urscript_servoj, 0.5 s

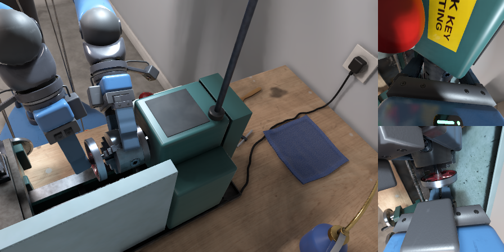R joints -17 42 62 0 -74 -75, 748 -8 201, 49 15 -86, 87 0 49, 9. L joints -12 23 81 -3 -49 -81, 744 77 199, 82 -14 -56, 57 0 82, 81. Torso joints 818. Camera 1053 -46 682, -48 41 -78, 50 85 14
servoj([-0.3031, 0.7269, 1.0902, -0.0057, -1.2844, -1.3073]) # right
rq_move(230) # right
servoj([-0.2173, 0.4059, 1.4218, -0.0476, -0.8530, -1.4146]) # left
rq_move(35) # left
set_torso([0.818])

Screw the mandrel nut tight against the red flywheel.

servoj([-0.3837, 0.4840, 1.2953, -0.3461, -0.8546, -1.1090]) # right
rq_move(195) # right
servoj([-0.2173, 0.4085, 1.4160, -0.0478, -0.8512, -1.4142]) # left
rq_move(60) # left
